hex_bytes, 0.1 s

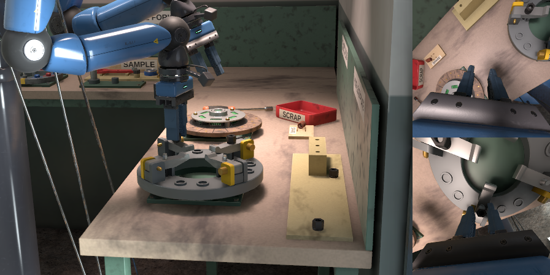R -77 402 1442, 0 100 0, -40 0 -91, 28. L 8 304 1633, 40 91 -15, -80 27 -53, 30. Base. Camera 511, -1 28 96, 100 2 0

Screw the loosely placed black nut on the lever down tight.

8008008008008007BBFFF800800800800800800AE1800800800
